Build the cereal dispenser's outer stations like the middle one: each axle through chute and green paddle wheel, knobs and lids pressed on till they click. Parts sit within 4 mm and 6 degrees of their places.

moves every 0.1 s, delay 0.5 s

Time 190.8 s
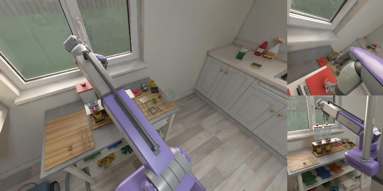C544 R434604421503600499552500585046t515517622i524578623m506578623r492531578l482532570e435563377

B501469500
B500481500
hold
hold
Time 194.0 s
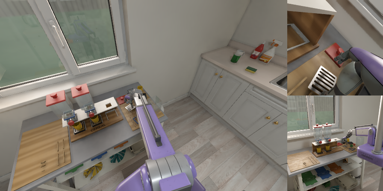C545 R462704428499600499433500574086t515497622i524597621m506598623r492531578l482532570e489647387

hold
R500499500
R499499500
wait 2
R500499499
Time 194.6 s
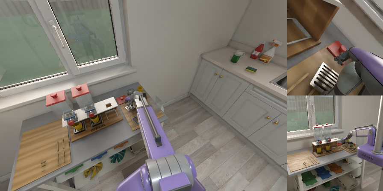C545 R462708428500600500432499573086t515497622i524597621m506598623r492531578l482532570e490651387

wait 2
R501496500497501497500
R501495500494501495500
R500497500493502493500
R500503500493501494500
R500508500496501496500
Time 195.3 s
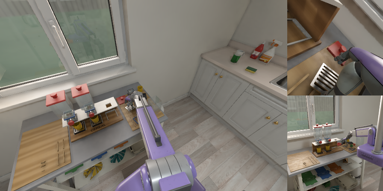C545 R462708428500600500432500573086t515497622i524597621m506598623r492531578l482532570e490651387

R500511500
R500508499
hold
hold
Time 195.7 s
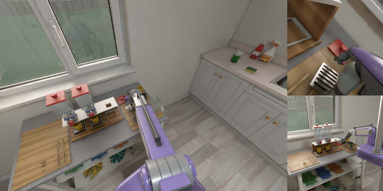C545 R462707428506600493434509574086t515497622i524597621m506598623r492531578l482532570e487648389

hold
hold
R501500500
hold
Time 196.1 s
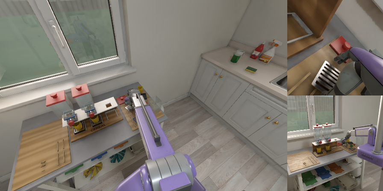C545 R462710428508599491434513574086t515497622i524597621m506598623r492531578l482532570e485650391

hold
R500500499
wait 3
Rt500502500i500497501m500497500
Rt500504500i500495501m500495500
hold
Rt500504500i500496501m500495500
Rt500504500i500496501m500495500
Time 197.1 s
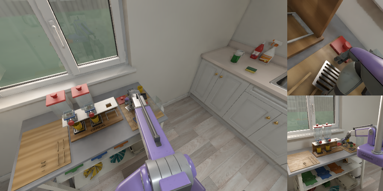C545 R462711428508599491434512574086t515497622i524597621m506598623r492531578l482532570e485651391

Rt500504500i500493501m500495500
Rt500504500m500495500
Rt500499500i500495500m500495500
Ri500496500m500495500
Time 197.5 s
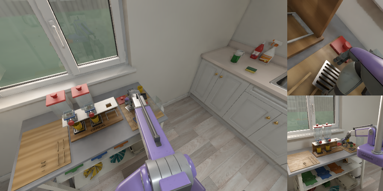C545 R462711428508599491434512574079t515499622i524593622m506593623r492531578l482532570e485651391

Rt500497500i500497500m500495500
Ri500496500m500495500
Ri500496500m500495500
Rm500495500
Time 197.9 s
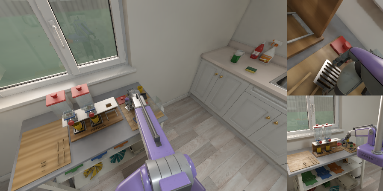C545 R462711428509599491434513574068t515503622i524586623m506587623r492531578l482532570e485651391

R501500500i500496500m500495500
Ri500496500m500499500
Ri500496500m500501500
R501500499t500504500i500499500m500498500
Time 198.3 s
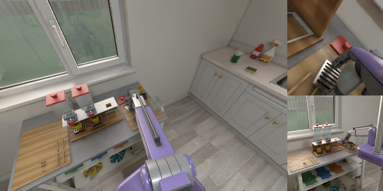C545 R462711428508599491434512574066t515500622i524581623m506581623r492531578l482532570e485651391

Rt500509500i499497500m500495499r500500498l501500498
Rr500499496l501499496
Rt500509500i499494500m500493499
Rt500509499i500493499m500493499r500499496l501499496
Rt500510499i500494499r500499496l501499496
Rt500511498i500495499m500492498r500499496
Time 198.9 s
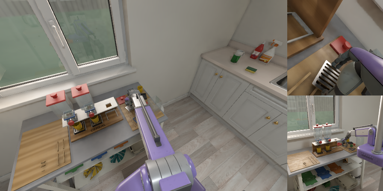C545 R462711428508599491434512574063t516500622i524578623m506579623r492531578l482532570e486651391

R500501500t500512498i500494499m500491498r500499496l501500496
R500497500t500513498r500499496l501500497
R500493500t500514498i499493499m499490498r500499496l501500497
R500487500r500499496l501500497
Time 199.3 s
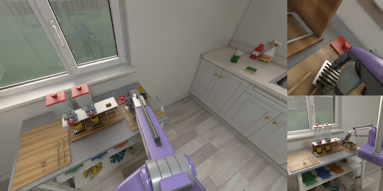C545 R462710428509599491434513574053t516507623i523573623m506575623r492530574l482531566e485651391

R501481501499501500500
R507472510498509501500m500487497r500500497l500500498
R515464521496519501500
R523461530494528501500
